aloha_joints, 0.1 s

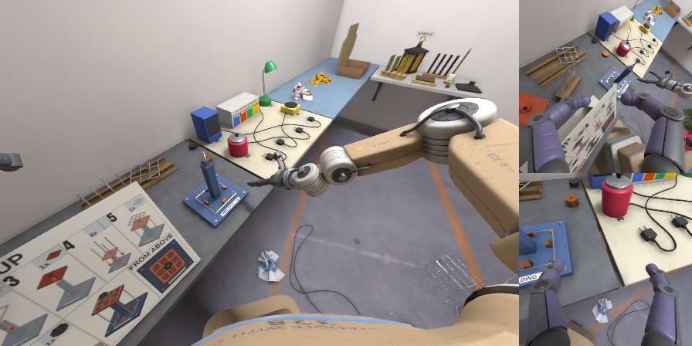R joints 91 33 -123 107 -12 -44 -153, 529 -145 80, 73 29 -61, 37 -93 0, 126, tips 0 -72 146, 0 71 147. L joints 162 80 -107 142 -72 19 -107, 355 299 377, 66 -37 -65, -17 -92 35, 40, tips 0 29 130, 0 -28 130. Torso joints 486. Base. Camera 100 -17 557, 68 -16 -72, -23 -97 0
[2.830, 1.394, -1.860, 2.475, -1.249, 0.330, -1.860, 0.32, 0.000, 0.029, 0.130, 0.000, -0.028, 0.130, 1.592, 0.584, -2.151, 1.872, -0.214, -0.765, -2.669, 1.00, 0.000, -0.072, 0.146, 0.000, 0.071, 0.147, 0.486, 0.000, 0.000, 0.000]

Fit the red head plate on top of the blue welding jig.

[2.775, 1.329, -1.800, 2.430, -1.384, 0.300, -1.778, 0.32, 0.000, 0.028, 0.130, 0.000, -0.028, 0.130, 1.591, 0.583, -2.151, 1.871, -0.211, -0.766, -2.671, 1.00, 0.000, -0.072, 0.146, 0.000, 0.071, 0.147, 0.487, 0.000, 0.000, 0.000]
